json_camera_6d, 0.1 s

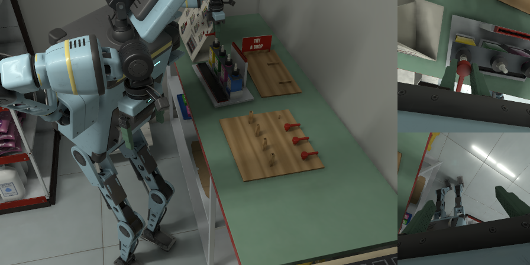R -137 -4 999, 1 75 67, -56 56 -62, 110. L 85 -473 1864, 3 74 67, 28 64 -71, 24. Base. Camera 1091, 0 -75 -67
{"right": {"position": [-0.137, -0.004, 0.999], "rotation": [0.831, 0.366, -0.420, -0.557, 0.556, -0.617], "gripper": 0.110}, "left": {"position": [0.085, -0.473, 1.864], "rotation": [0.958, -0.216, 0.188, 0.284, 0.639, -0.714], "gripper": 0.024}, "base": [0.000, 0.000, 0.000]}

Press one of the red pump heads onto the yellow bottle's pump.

{"right": {"position": [-0.137, -0.004, 0.999], "rotation": [0.831, 0.366, -0.420, -0.557, 0.556, -0.617], "gripper": 0.110}, "left": {"position": [0.085, -0.471, 1.866], "rotation": [0.956, -0.222, 0.193, 0.292, 0.638, -0.712], "gripper": 0.001}, "base": [0.000, 0.000, 0.000]}
